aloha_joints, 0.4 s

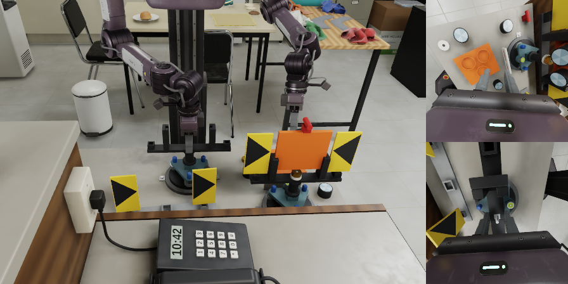R joints -3 3 -35 94 -30 -89 -25, 336 2 137, 0 0 -100, -100 1 0, 32. L joints -40 19 21 119 -46 -51 -66, 308 339 169, 34 0 -94, 88 -35 32, 32. Torso joints 931. Base. Camera 1193 -2 764, -81 7 -58, 7 100 3
[-0.700, 0.325, 0.367, 2.071, -0.812, -0.887, -1.158, 0.29, -0.058, 0.049, -0.604, 1.634, -0.525, -1.560, -0.434, 0.29, 0.931, 0.000, 0.000, 0.000]

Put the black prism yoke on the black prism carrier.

[-0.696, 0.325, 0.368, 2.069, -0.816, -0.888, -1.155, 0.29, -0.054, 0.055, -0.612, 1.625, -0.522, -1.551, -0.429, 0.40, 0.930, 0.000, 0.000, 0.000]
